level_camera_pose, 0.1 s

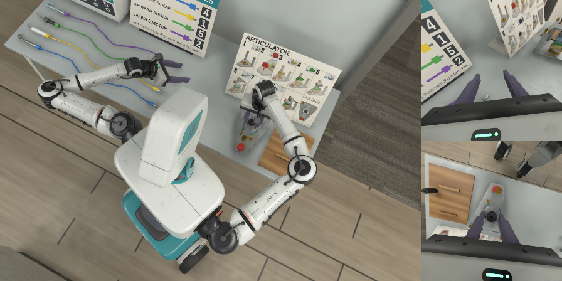R 233 1286 583, 0 100 0, -93 0 36, 40. L -58 1299 814, 69 64 33, 43 0 -90, 68. Base. Camera 1426, 5 93 36, 100 -5 0
R558821396500600500407500536040 L486825453569564533543500410068 B500500500

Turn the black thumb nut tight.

R558822396500600500407500536000
